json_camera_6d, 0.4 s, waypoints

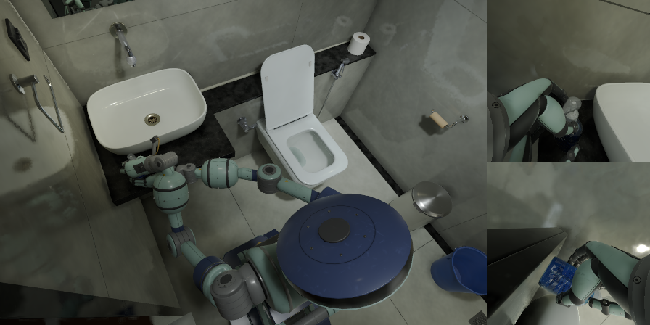R -431 33 1149, -80 -47 36, -59 70 -40, 63, tips 15 9 124, 21 86 125, 4 87 126, -13 86 122. L -434 -1 1091, -38 -14 91, 86 -42 29, 28, tips 16 -26 124, 24 -64 126, 6 -75 125, -10 -40 62. Camera 1094, 6 -48 -87
{"right": {"position": [-0.431, 0.033, 1.149], "rotation": [0.061, 0.537, 0.841, -0.591, 0.698, -0.403], "gripper": 0.063, "thumb": [0.015, 0.009, 0.124], "index": [0.021, 0.086, 0.125], "middle": [0.004, 0.087, 0.126], "ring": [-0.013, 0.086, 0.122]}, "left": {"position": [-0.434, -0.001, 1.091], "rotation": [-0.346, -0.896, -0.279, 0.857, -0.422, 0.294], "gripper": 0.028, "thumb": [0.016, -0.026, 0.124], "index": [0.024, -0.064, 0.126], "middle": [0.006, -0.075, 0.125], "ring": [-0.010, -0.040, 0.062]}}

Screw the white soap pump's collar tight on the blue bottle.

{"right": {"position": [-0.432, 0.034, 1.150], "rotation": [0.061, 0.540, 0.839, -0.590, 0.698, -0.406], "gripper": 0.048, "thumb": [0.018, 0.039, 0.119], "index": [0.021, 0.071, 0.124], "middle": [0.004, 0.076, 0.124], "ring": [-0.013, 0.083, 0.122]}, "left": {"position": [-0.437, 0.000, 1.092], "rotation": [0.028, -0.978, -0.207, 0.998, 0.017, 0.055], "gripper": 0.012, "thumb": [0.017, -0.045, 0.118], "index": [0.022, -0.053, 0.122], "middle": [0.006, -0.066, 0.122], "ring": [-0.010, -0.041, 0.057]}}
